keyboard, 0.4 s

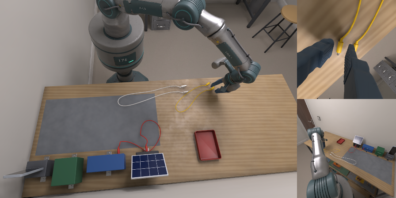R 426 804 450, -18 95 25, -55 -30 78, 26. Base. Camera 852, 3 91 40, 100 -4 0

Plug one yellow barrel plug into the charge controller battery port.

> d1 f3 s1 i1 j1
